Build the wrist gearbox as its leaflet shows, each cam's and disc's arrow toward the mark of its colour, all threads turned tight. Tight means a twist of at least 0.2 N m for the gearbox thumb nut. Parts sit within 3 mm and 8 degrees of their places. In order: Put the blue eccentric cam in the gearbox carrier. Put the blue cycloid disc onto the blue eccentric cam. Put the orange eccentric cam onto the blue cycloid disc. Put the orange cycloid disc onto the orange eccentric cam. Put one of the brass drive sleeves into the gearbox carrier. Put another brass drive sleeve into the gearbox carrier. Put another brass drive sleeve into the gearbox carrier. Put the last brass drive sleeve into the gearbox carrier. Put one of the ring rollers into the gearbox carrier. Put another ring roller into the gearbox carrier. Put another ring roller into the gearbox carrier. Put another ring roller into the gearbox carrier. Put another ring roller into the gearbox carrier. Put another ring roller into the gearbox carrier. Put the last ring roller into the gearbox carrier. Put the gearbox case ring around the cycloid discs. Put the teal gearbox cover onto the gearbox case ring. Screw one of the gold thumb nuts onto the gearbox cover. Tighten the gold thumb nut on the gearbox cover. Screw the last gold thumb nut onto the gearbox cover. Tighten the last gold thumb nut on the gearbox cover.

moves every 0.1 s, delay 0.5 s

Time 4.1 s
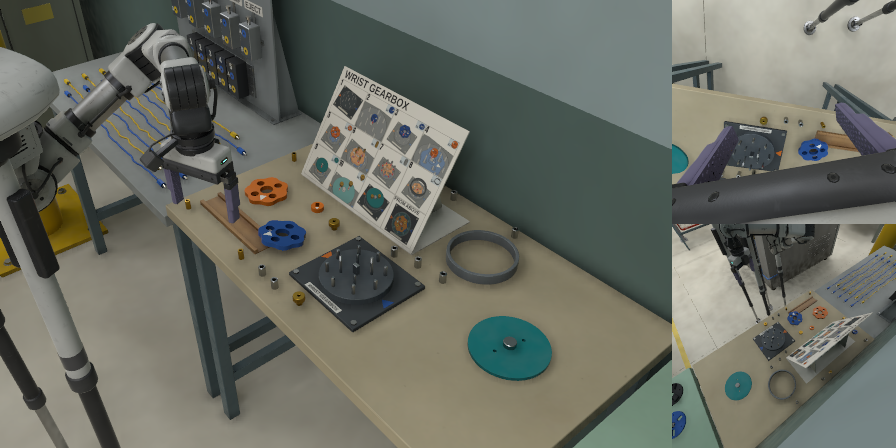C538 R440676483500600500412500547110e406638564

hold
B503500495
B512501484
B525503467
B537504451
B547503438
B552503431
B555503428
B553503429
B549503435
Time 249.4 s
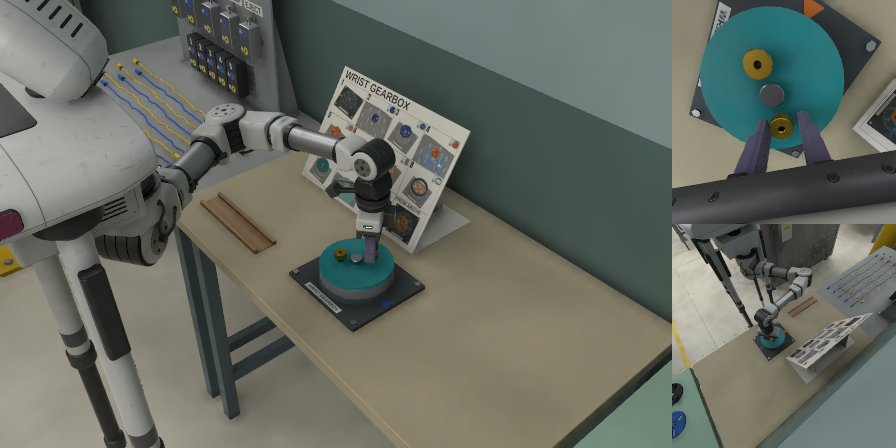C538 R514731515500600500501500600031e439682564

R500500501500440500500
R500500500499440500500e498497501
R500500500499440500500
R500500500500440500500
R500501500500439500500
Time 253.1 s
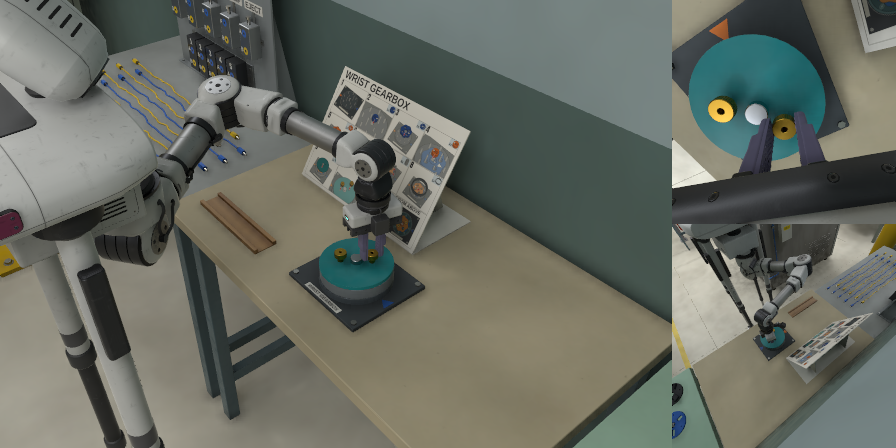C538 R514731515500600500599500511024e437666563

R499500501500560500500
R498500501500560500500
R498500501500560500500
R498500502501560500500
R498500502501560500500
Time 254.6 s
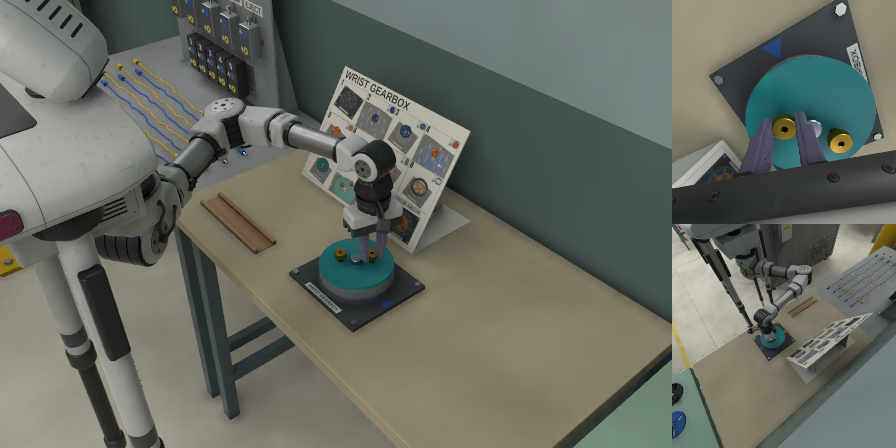C538 R514731514500600499401500489024e438679564

R501500505501559499500
R501500505501560499500
R501500505501560499500
R502500504501556499510
R502500504501536499507
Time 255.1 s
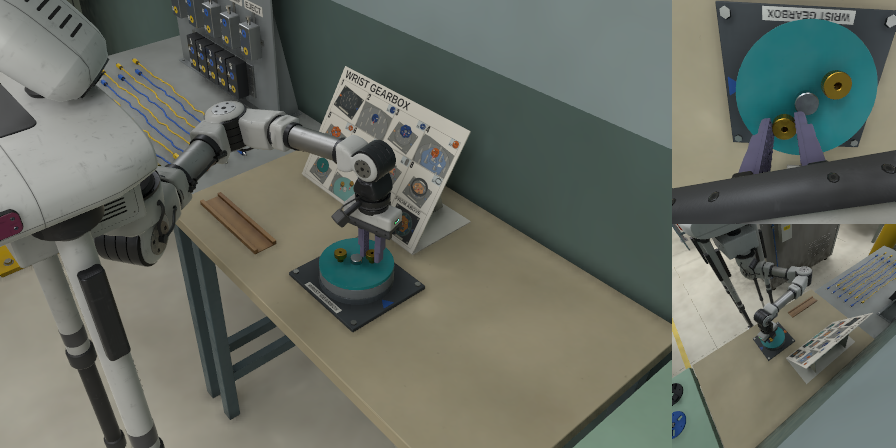C538 R514731514500600499432500574024e439681564

R502500503501515499500
hold
hold
hold
hold
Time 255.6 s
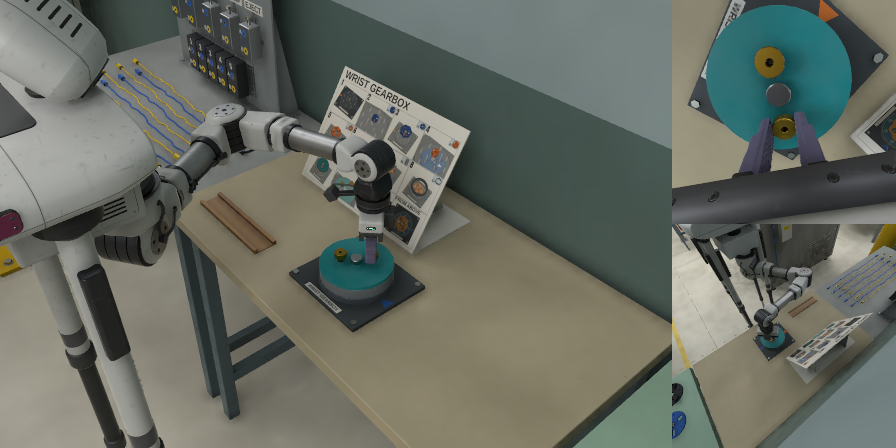C538 R514731515500600500519500598030e439682564

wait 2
R500500500500477500500e500502500
R500500500500454500500
R500500500500441500500
R500499500500440500500e500497500
R500500500500440500500
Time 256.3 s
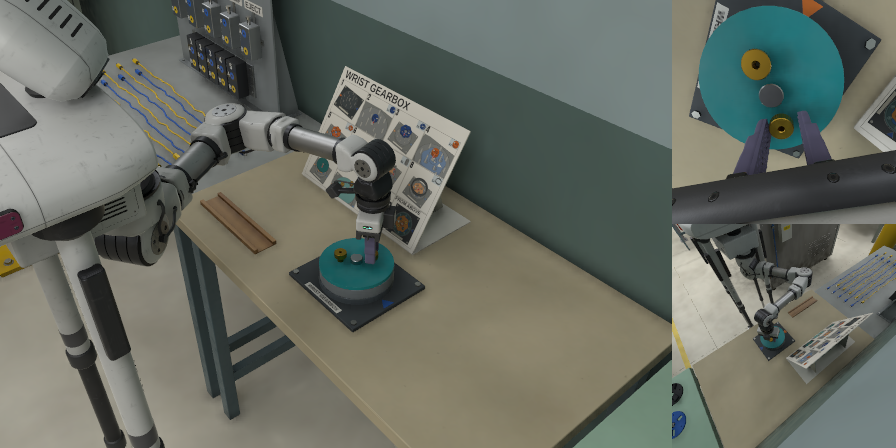C538 R514731515500600500521500598031e439682564

R500500500500440499500
R500500500499440499500
R500500500499440500500
R500500500499440500500e500498500
R500500500500440500500
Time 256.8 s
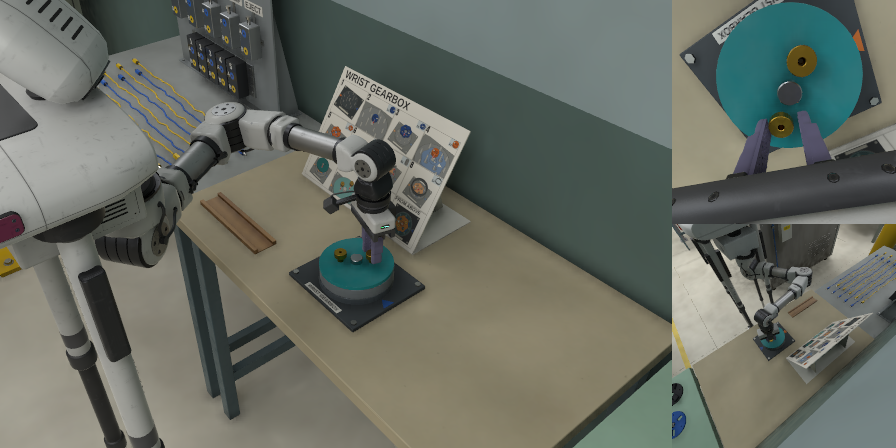C538 R514731515500600500443500582031e439681564

R500500500500440500500
R500500500500440500500
R500500500500440500500
R500500500500440500500
R500500500499439500500e499497500
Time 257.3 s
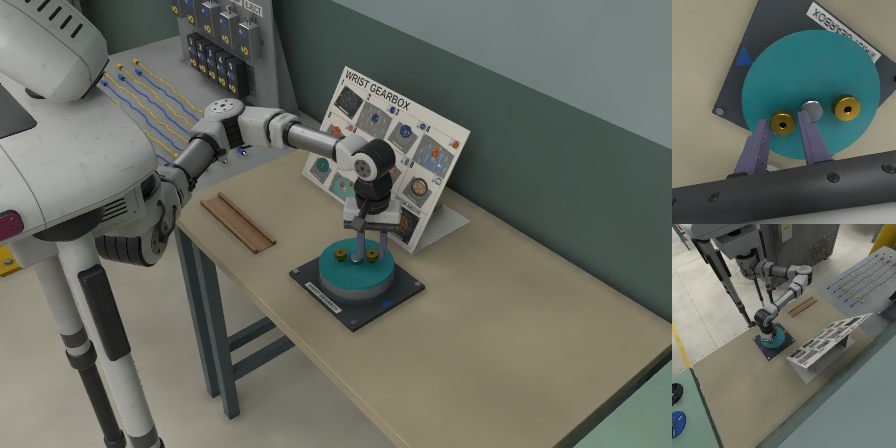C538 R514731515500600500400500492031e438679564

R500500500499439499500
R500500500500440499500
R500499500500440500500
R500499500500440500500
R500500500500440500500e500494499
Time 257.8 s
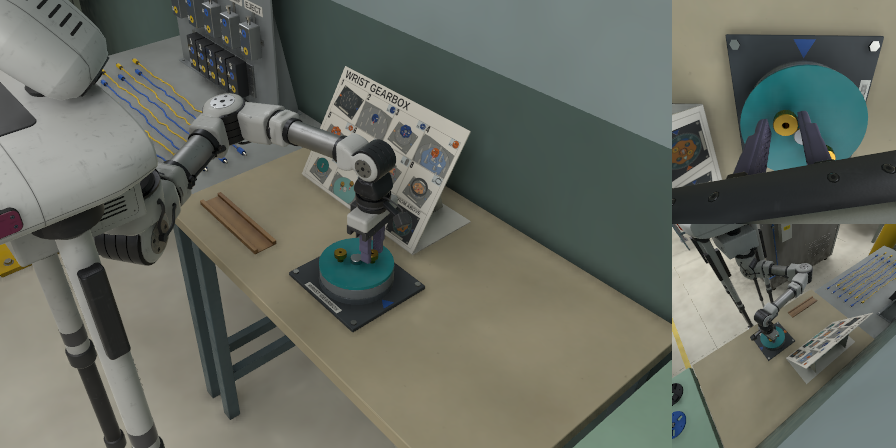C538 R514731515500600500457500410031e438675564

R499501500500440500500
R500500500499440500500
R500500500500440500500
R500500500500440500500
R500500499500440500500e499492499
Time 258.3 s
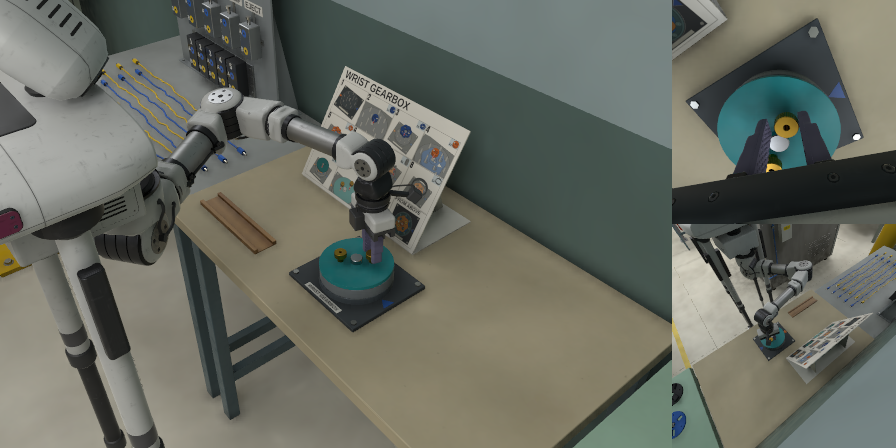C538 R514731515500600500557500418031e438672564

R500500500499444500500
R500500500500463500500
hold
R500500499500497500500
R500500500500500500469
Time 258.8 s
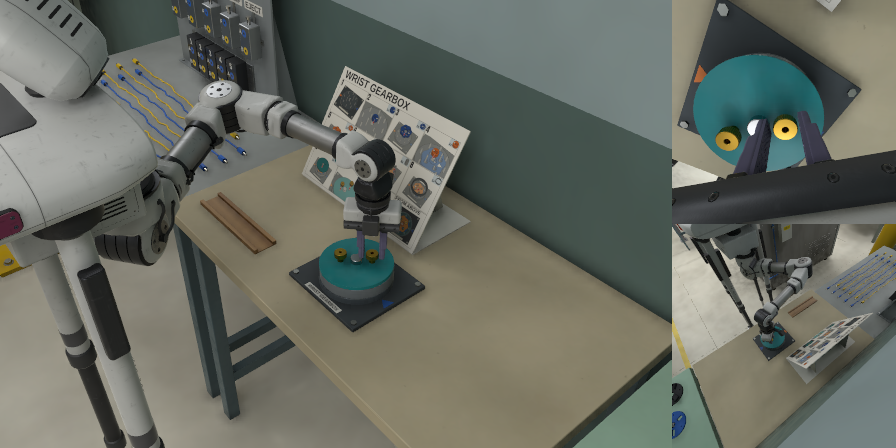C538 R514731515500600500598500518031e437667563

hold
hold
hold
hold
hold
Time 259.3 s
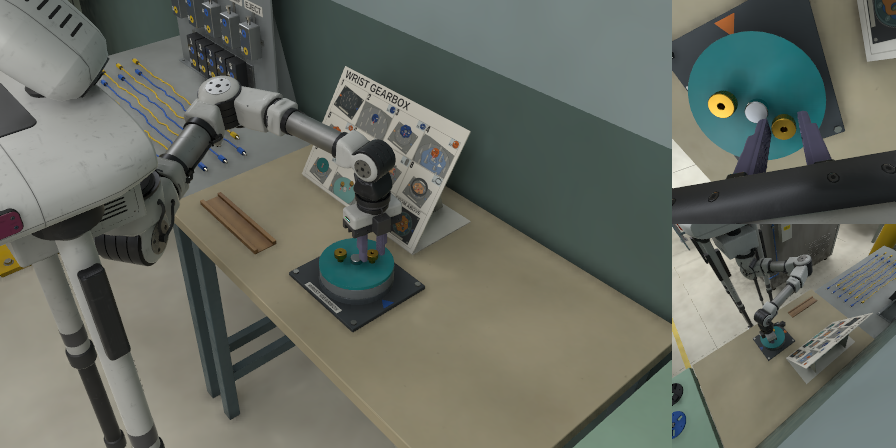C538 R514731515500600500587500549031e437666563

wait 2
R501500500500523500500
R501500500500546500500
R501500500500559500500
R500500500500560500500
R500500500500560500500
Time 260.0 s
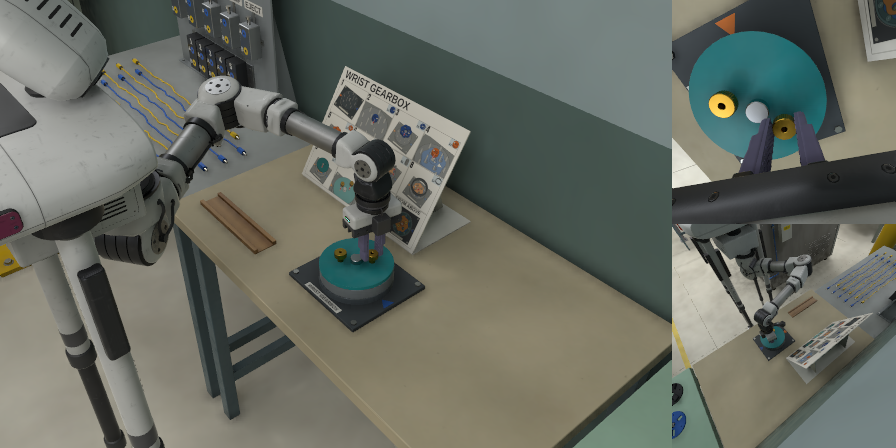C538 R514731515500600500587500548024e437666563

R499500500500560500500e500512502
R499500500500560500500
R498500501500561500500
R498500501500561500500
R498500501501560500500
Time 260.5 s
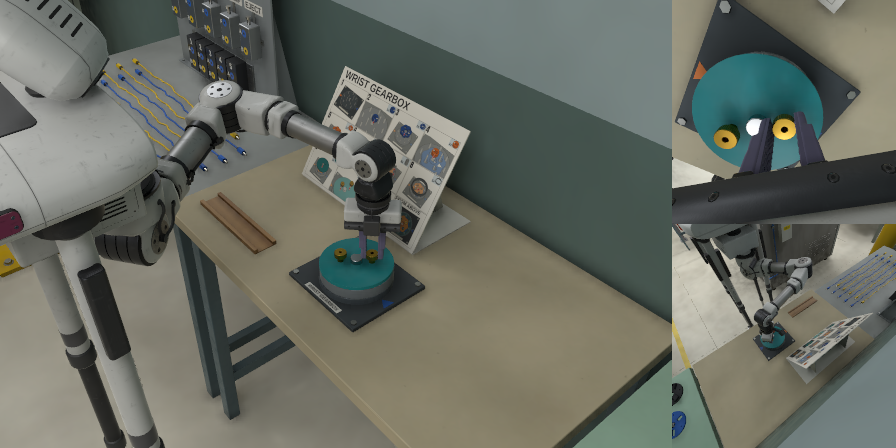C538 R515731515500600500595500469024e438670563

R498500502501560501500
R498500502501560501500
R497500503501560501500
R498500504501560500500
R498500504502560500500
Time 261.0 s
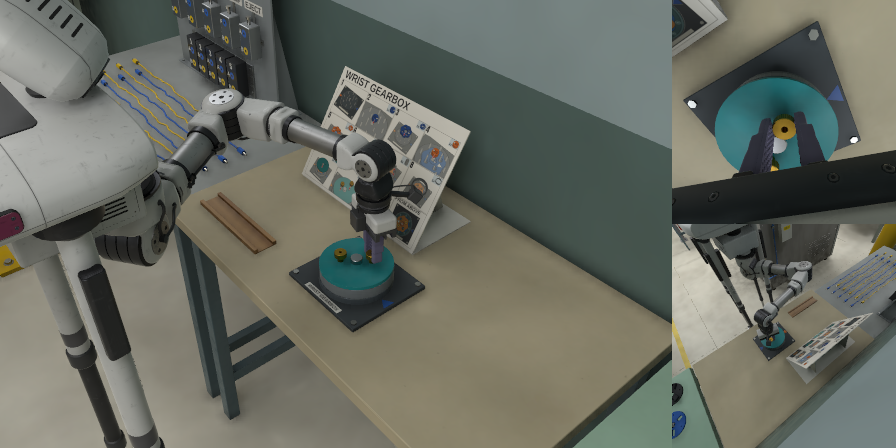C538 R515731514501600500521500402024e438674564

R498500504502560500500e501507500
R498499505502560500500e501508500
R499499505502559500500e499505501
R499499505502559500500e500501500
R500499505502560500500e499502501
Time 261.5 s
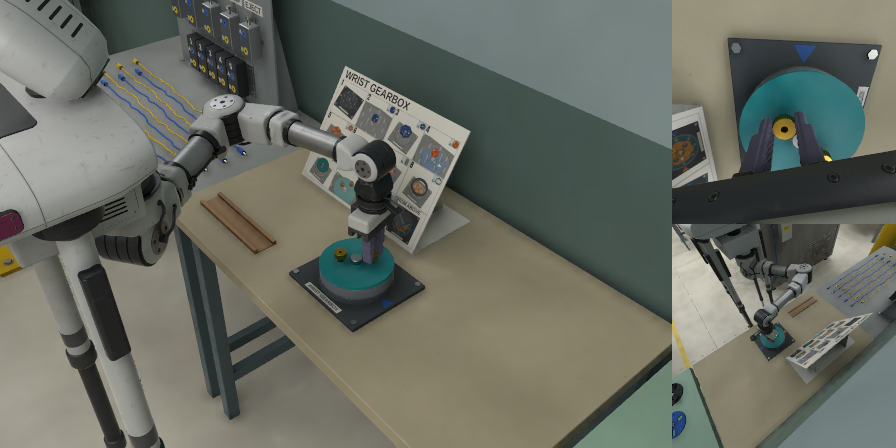C538 R515731514501600499426500433024e438677564

R500499505502560499500
R501499505502560499500
R501499505502559499500
R501499505502559499500
R501499504501560499500
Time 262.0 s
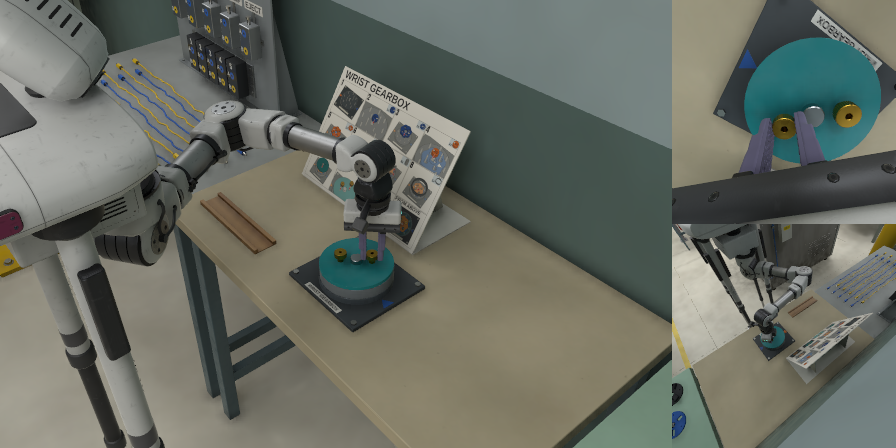C538 R514731514500600499408500540024e439681564

R502499504501556499510
R502499504501537499507
hold
hold
hold
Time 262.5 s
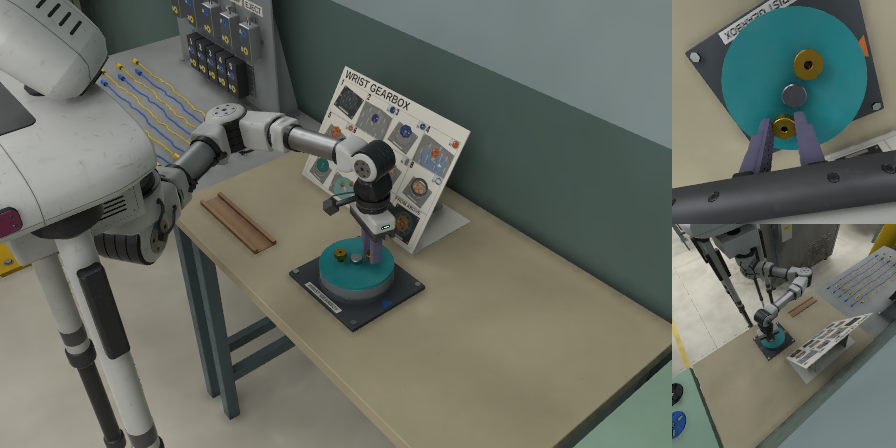C538 R514732514499600499488501599024e439682564

hold
hold
R500500500
hold
hold
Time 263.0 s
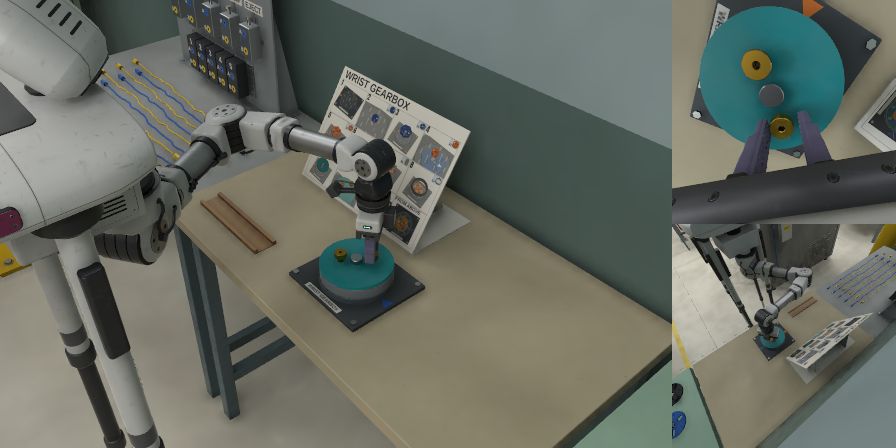C538 R514731515500600500521500598031e439682564

R500500500500477500500e500501500
R500500500500454500500
R500500500500441500500
R501500500500440500500e500497500
R500500501500440500500
R500500500500440500500
R500500500500440500500
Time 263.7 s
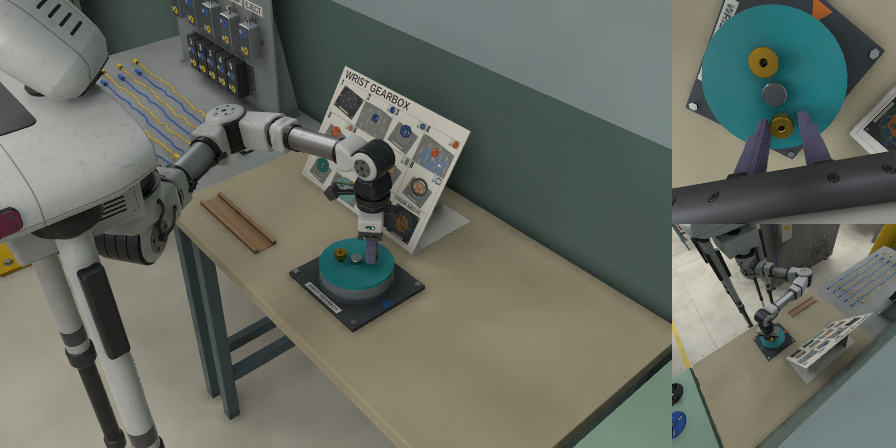C538 R514731515500600500491500600031e439682564

R500500499499440500500e498498501
R500500500499440499500
R500500500500440499500
R500500500500440500500
R500500500500440500500e500498500
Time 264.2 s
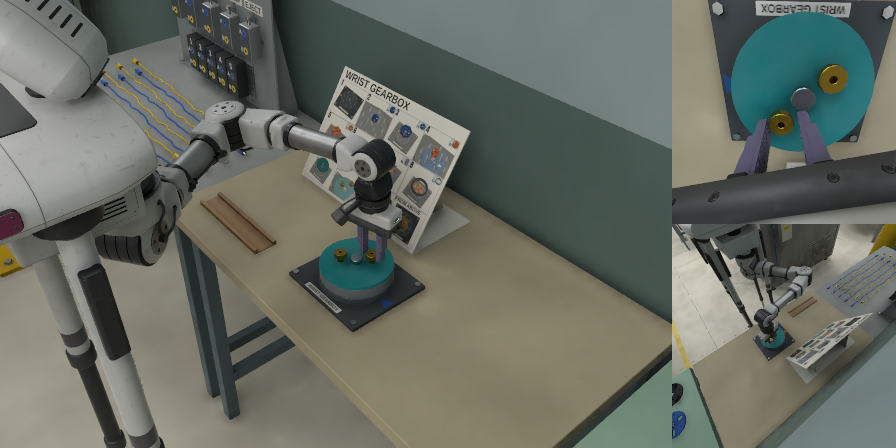C538 R514731515500600501410500543031e439680564

R500500500499440500500
R500500500499440500500
R500500500500440500500
R500500500500440500500
R500500500500440500500
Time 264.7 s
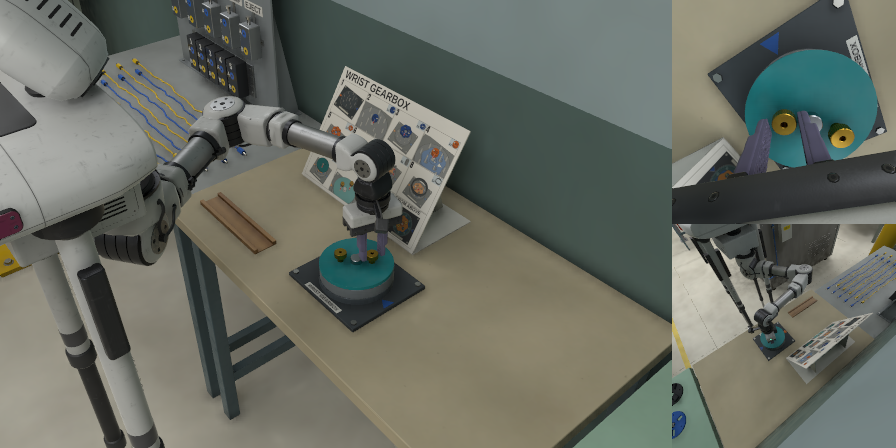C538 R514731515500600500418500443031e438678564

R500500500500439500500
R500499500500440500500e500494499
R500500500500440500500
R500500500499440500500
R500500500500440500500
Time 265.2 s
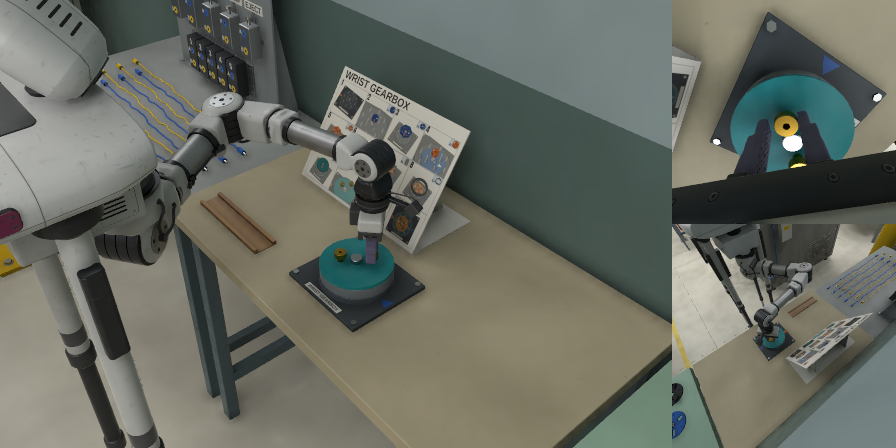C538 R514731515500600500518500402031e438674564

R500500500500440500500e499492499
R500500500500440500500
R500500500500440500500
R500499500500444500500e499492499
R500500499500463500500
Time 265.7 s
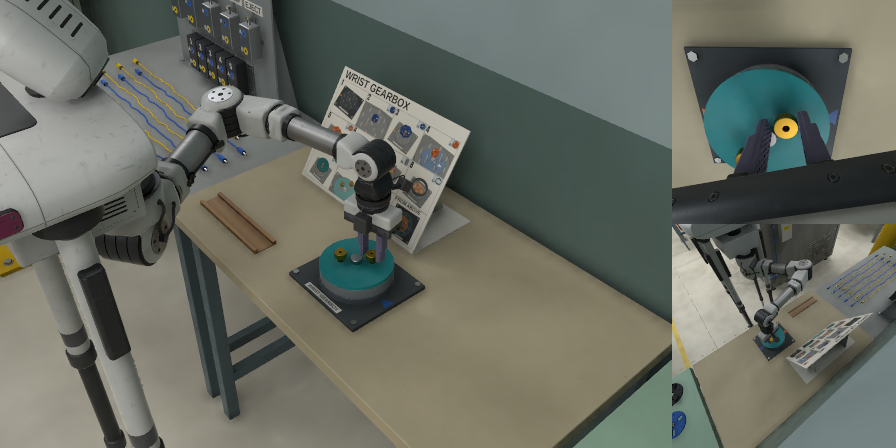C538 R514731515500600500594500466031e438670563

R500500500500484500500
hold
R500500500500500500469
hold
R500500500
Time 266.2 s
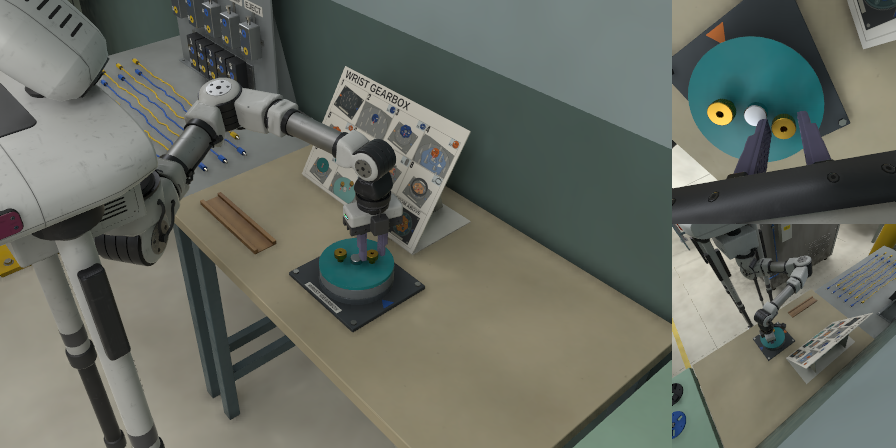C538 R514731515500600500588500548031e437667563

hold
hold
hold
hold
hold
R501500501500523499500
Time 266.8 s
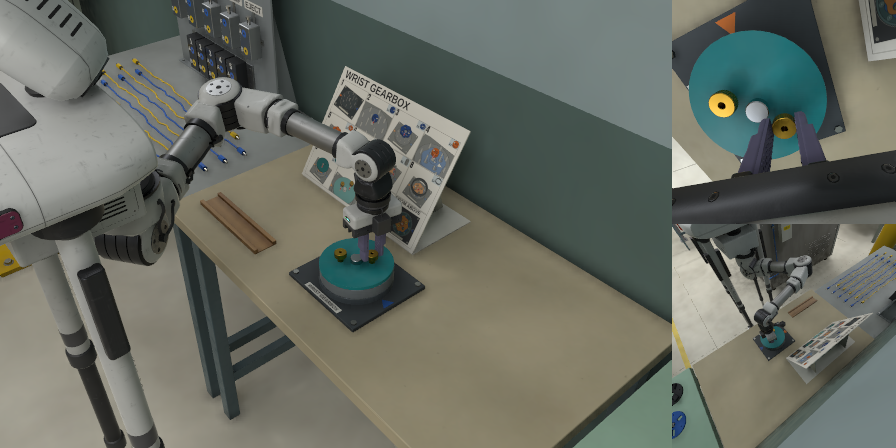C538 R514731515500600500587500549024e437667563

R501500501500547499500
R501500501500559500500
R500500501500560500500
R500500501500560499500
R499500501500560500500
R499500501500560500500
R499499501501560500500
R498499501501560500500e499510502
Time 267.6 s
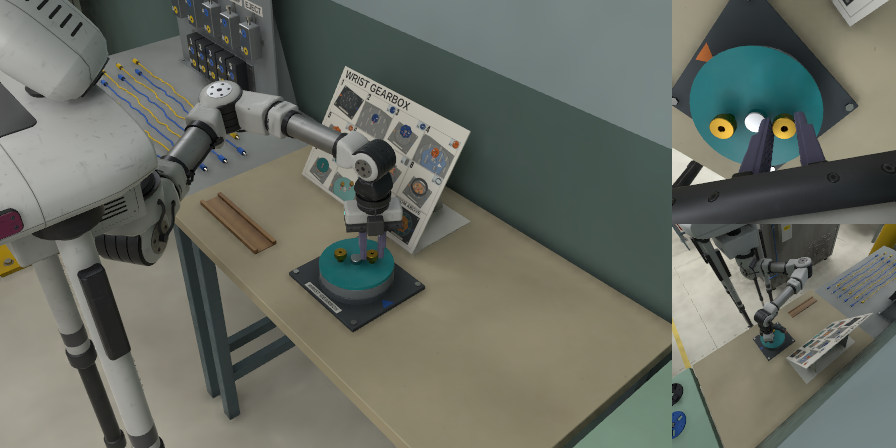C538 R514731515500600500599500490024e438670563

R498499502500560500500
R498499502500560500500
R498500502501560500500
R498499503501560500500
R498499503501560501500
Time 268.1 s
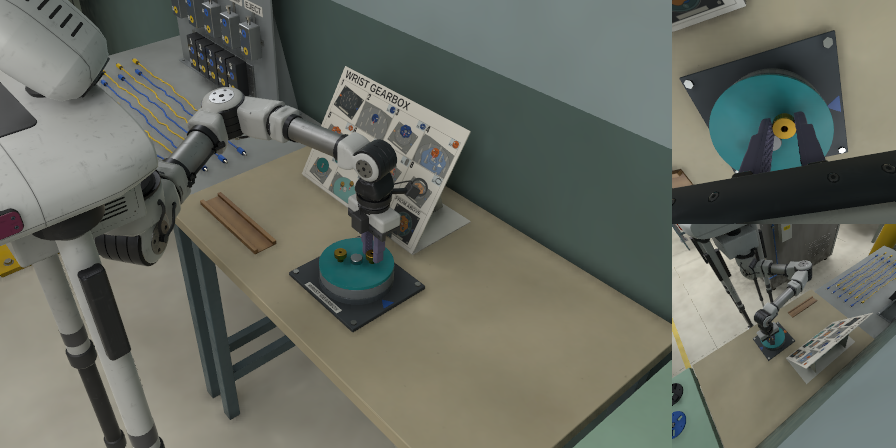C538 R515731514500600500541500409024e438674564

R498499504501560501500
R498499504502560500500
R499499505502560500500
R499499505502560500500
R499499505502560500500
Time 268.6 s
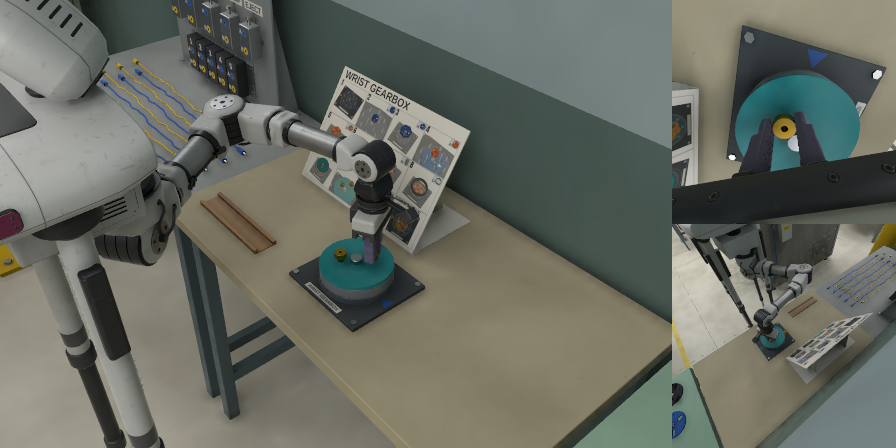C538 R515731514501600499434500425024e438677564

R500499505502560500500e501506500
R500499505502560499500
R501499505501559499500
R501499505501559499500
R501499505501560499500
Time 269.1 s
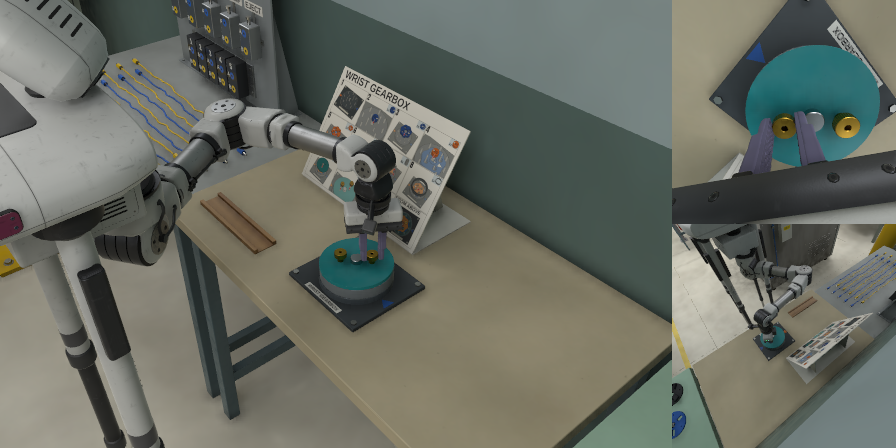C538 R514731514500600499400500510024e438680564

R501499504501560499500
R502499504501556499510
R502499504501537499506
hold
hold
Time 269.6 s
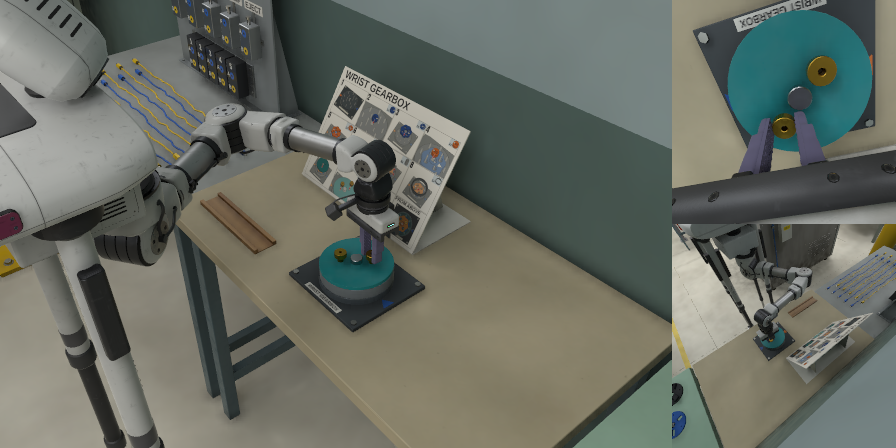C538 R514732514499600499458501591024e439682564

hold
R500500500
hold
hold
R500500501500477500500
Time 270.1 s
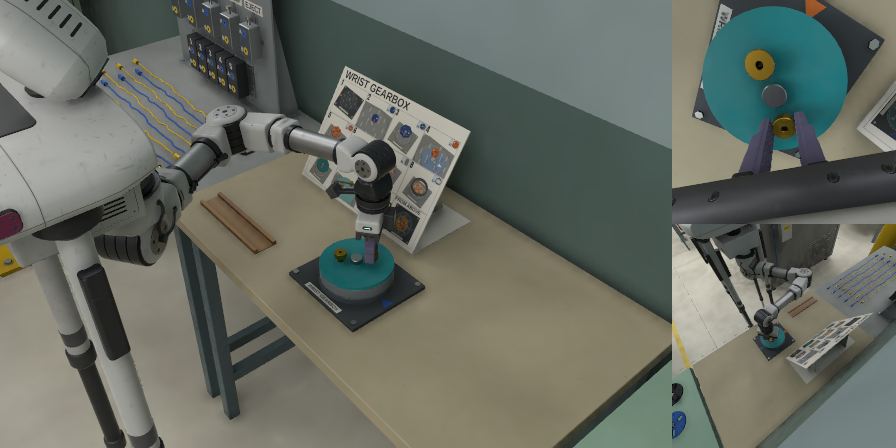C538 R514731515499600500521500598034e439683564

R500500501500454500500e498499501
R501500501500440499500
R501500500500439499500
R500500500500439500500
R500500500500440500500e500497500
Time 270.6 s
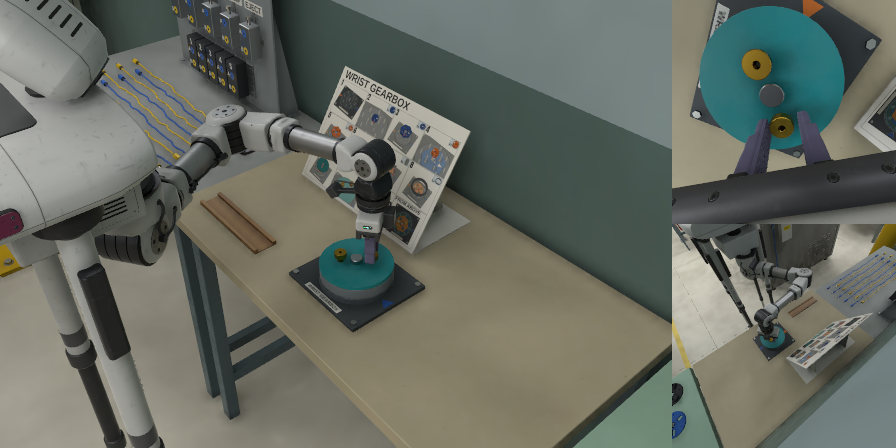C538 R514731515500600500512500599031e439682564

R500500500500440500500
R500500500500440500500
R500500500499440500500
R500500500499440500500e499497500
R500500500500440500500
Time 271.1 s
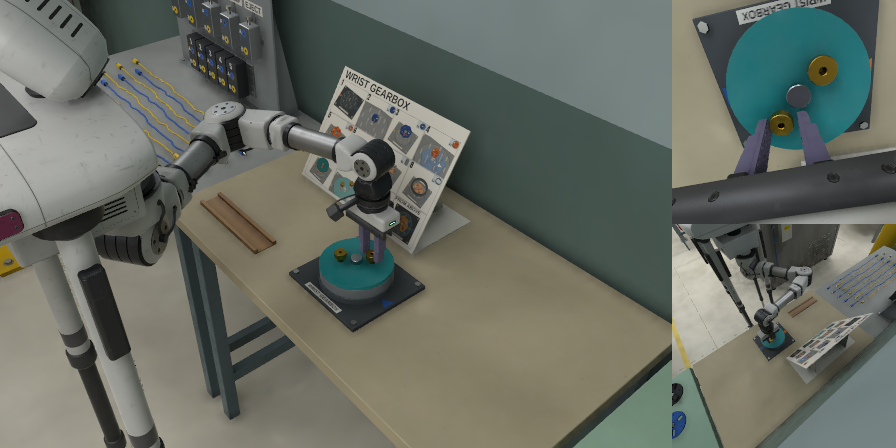C538 R514731515500600500415500552030e438680564

R500500500500440500500
R500500500500440499500e499496500
R500500500500439500500
R500500500499440500500
R500500500500440500500
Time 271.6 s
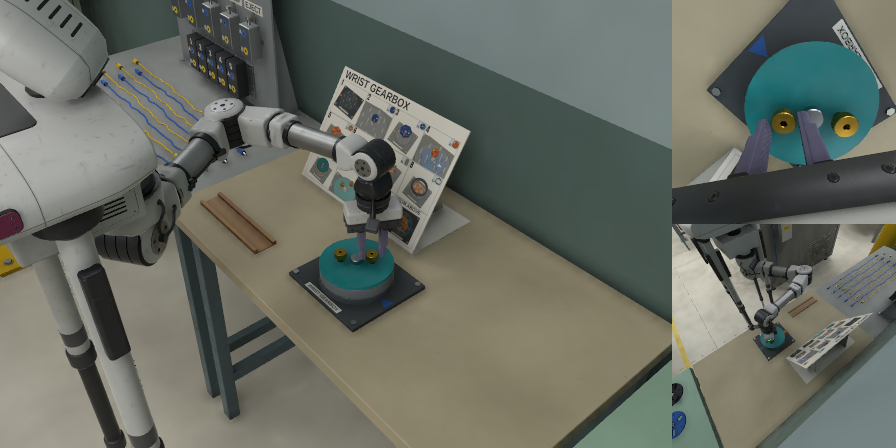C538 R514731515500600500412500452030e438678564

R500500500500440499500
R500500500500440500500e499495500
R500500500500440500500
R501500500500440500500
R500500500500440500500
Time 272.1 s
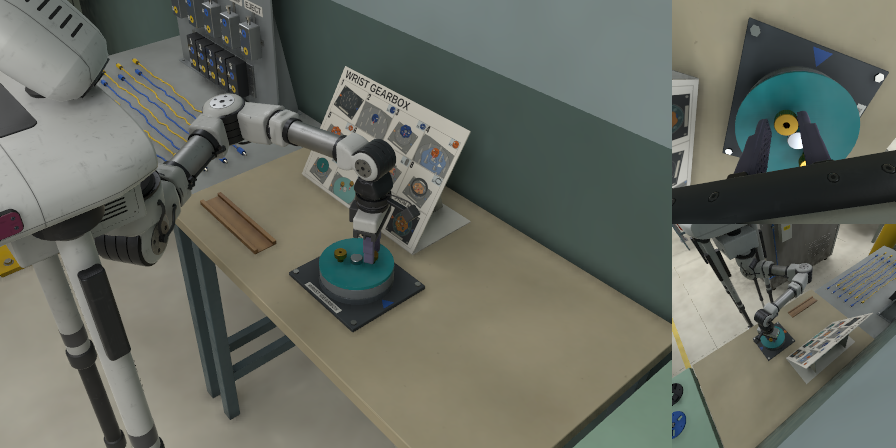C538 R514731515500600500497500400031e438675564

R500500500500440500500e500494499
R500500500500440500500
R500500500500440499500
R500499500500439500500
R500499500500443500500
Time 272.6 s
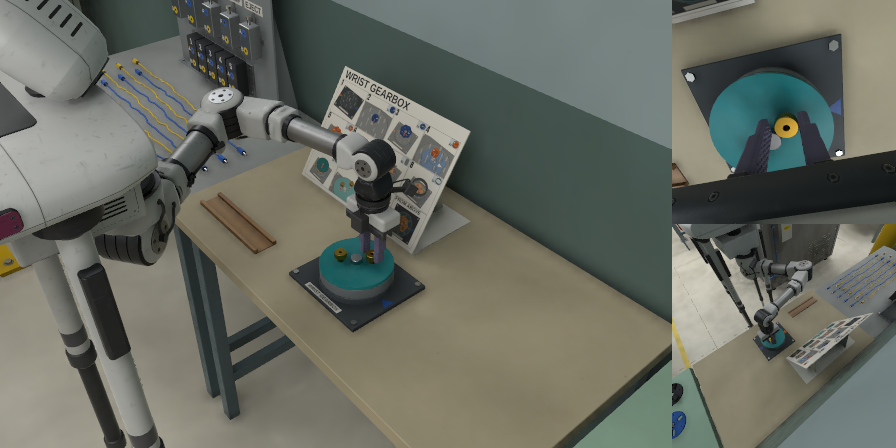C538 R514731515500600500579500439030e438671564

R500500499500463500500
R500500500500485500500
R500500500e500504501
R500500500500500500469
hold
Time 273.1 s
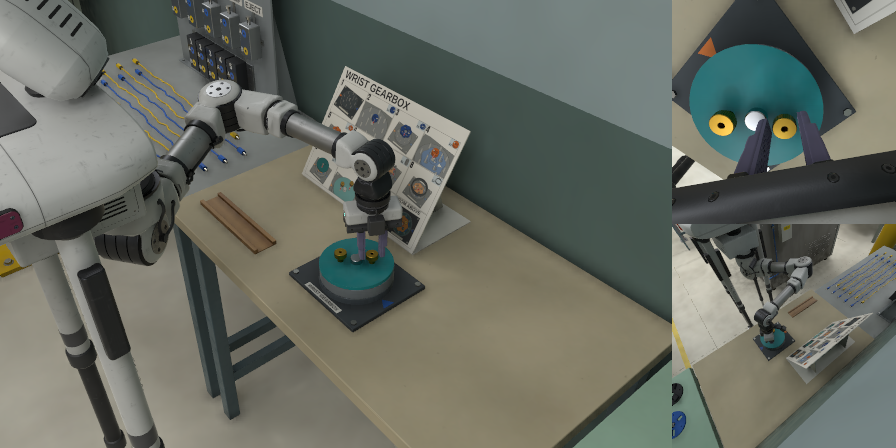C538 R514731515500600500593500537030e437667563

hold
hold
hold
hold
hold
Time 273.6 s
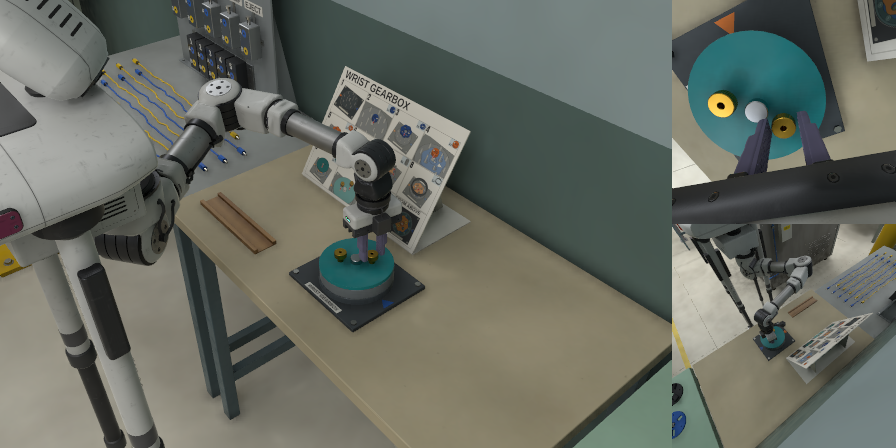C538 R514731515500600500587500549029e437667563

hold
R501500501500523500500
R501500501500547500500
R500500501500559500500
R500500501500560500500
R500500501500560500500
R499500501500561500500
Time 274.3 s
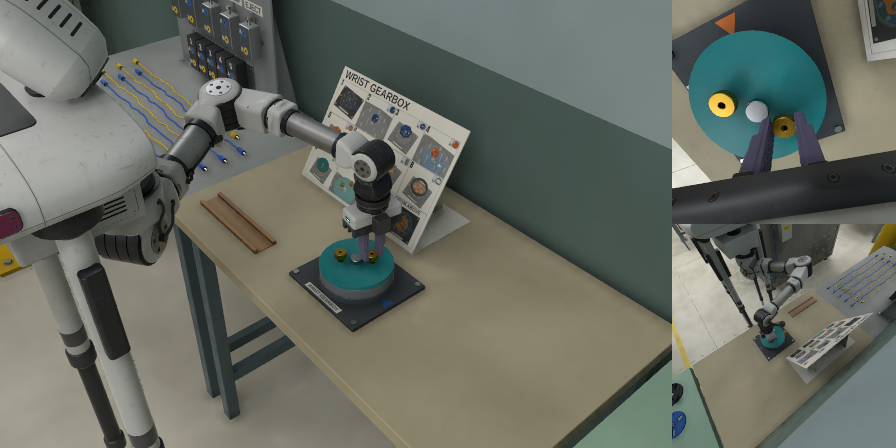C538 R514731515500600500592500540024e437667563

R499500501501561500500
R499500501501560500500e501511501
R498500501501560500500
R498500502501560501500
R498500502501561501500
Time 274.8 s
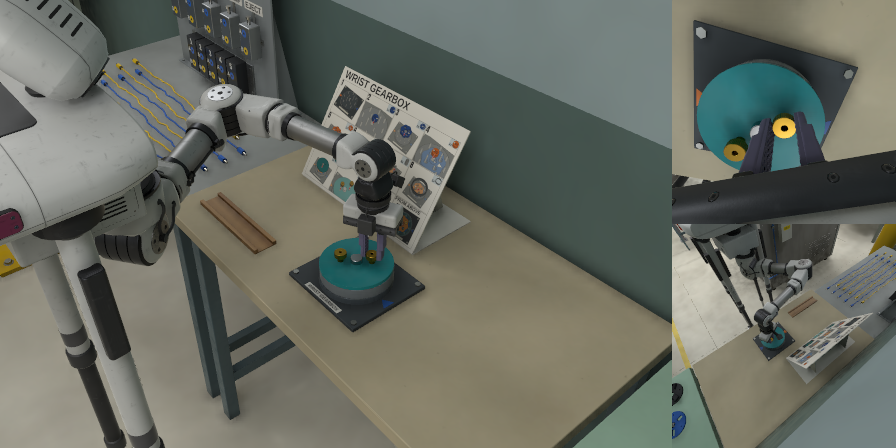C538 R515731515500600500574500433024e438671564

R498500503501561501500
R498500503501560500500
R498500503501560500500
R498500504502560500500
R498500504502560500500
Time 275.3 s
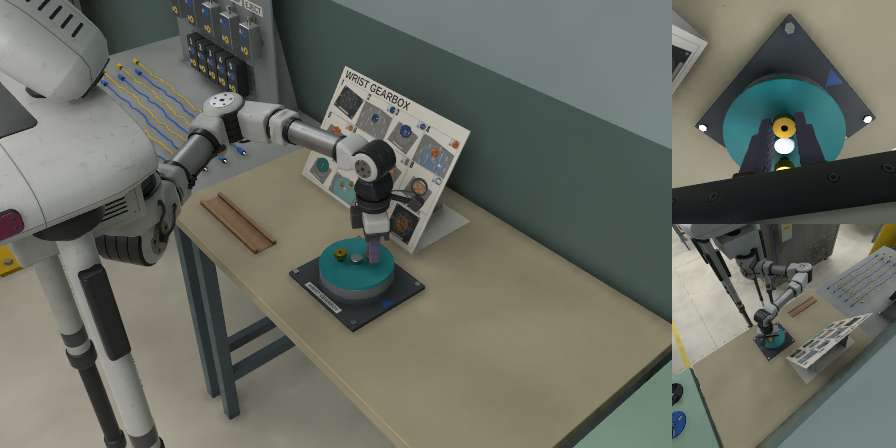C538 R515731514501600499490500400024e438676564

R499500504502560500500
R499500505502560500500
R499500505502560500500e501507500
R500500505502560499500
R500500505502560499500
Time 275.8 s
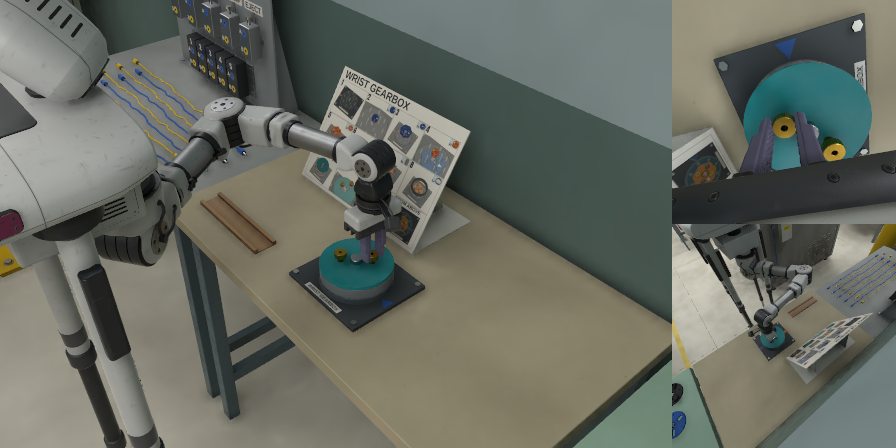C538 R515731514500600499409500458024e438678564

R500500505502560499500
R501500505501560499500
R501500505501560499500
R501500504501560499500
R501499504501556499500
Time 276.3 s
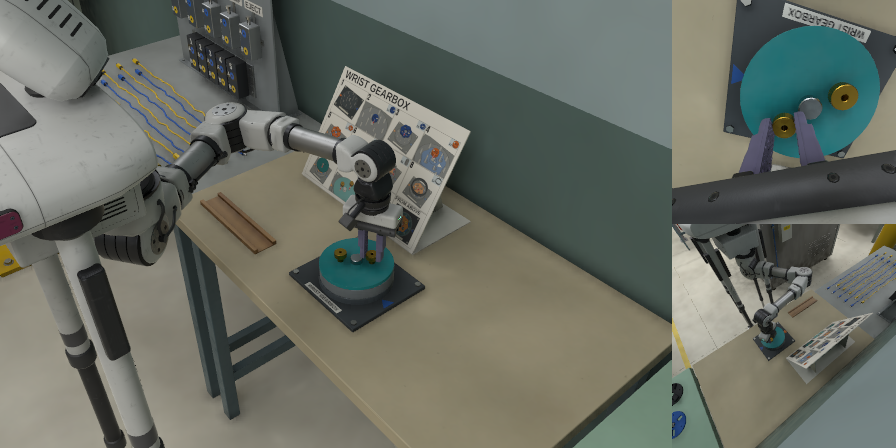C538 R514731514500600499418500558024e439681564

R502499504501537499500
R502499503501516499500
hold
hold
R502499502
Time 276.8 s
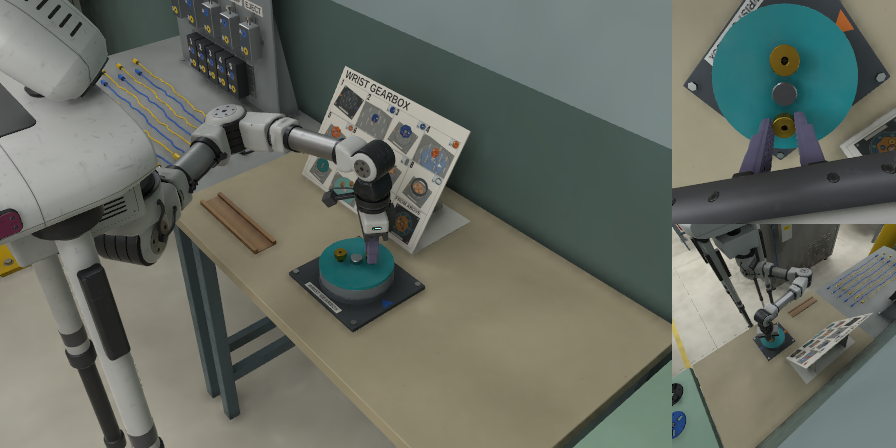C538 R514731514500600499507501600024e439683564

R502499501501499499510
R502499500501499499508
hold
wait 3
R500500500500496500500
R500500500500477500500e500501500
